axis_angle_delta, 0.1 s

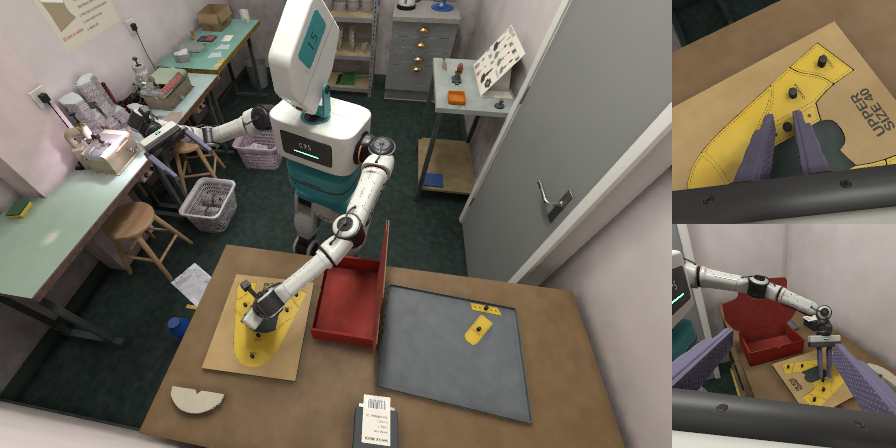R 392 -278 428, 14 96 -23, 98 -16 -10, 128. L 624 32 55, 0 -53 -85, -100 1 0, 24. Base. Camera 843 507 1078, -54 -31 -79, -48 88 -2

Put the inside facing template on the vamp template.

right position: 0.0 0.0 0.0
left position: 2.2 -0.3 2.9; rotation: 0.00 0.00 1.00 6.3; gripper: 2.9
base: 0.0 0.0 0.0
